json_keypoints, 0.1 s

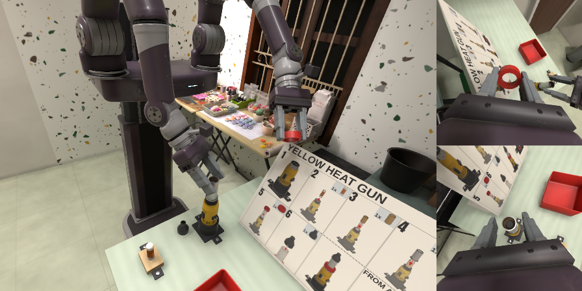R 490 -61 989, 57 36 -73, 53 -85 0, 54. L 565 108 1122, 59 -40 -70, -55 -83 0, 45. Base. Camera 817 -342 1363, -65 55 -52, 60 80 10
{"right": {"points": [420.7, -105.0, 1076.8, 470.1, -30.2, 989.0, 509.1, -92.7, 988.6]}, "left": {"points": [493.6, 155.1, 1206.6, 546.9, 80.6, 1122.6, 582.6, 134.6, 1122.4]}, "base": [0.0, 0.0, 0.000]}

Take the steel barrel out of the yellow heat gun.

{"right": {"points": [419.6, -105.2, 1074.9, 469.4, -30.5, 987.2, 508.4, -93.0, 987.1]}, "left": {"points": [493.0, 155.9, 1207.1, 548.6, 85.2, 1123.0, 579.2, 130.8, 1122.8]}}
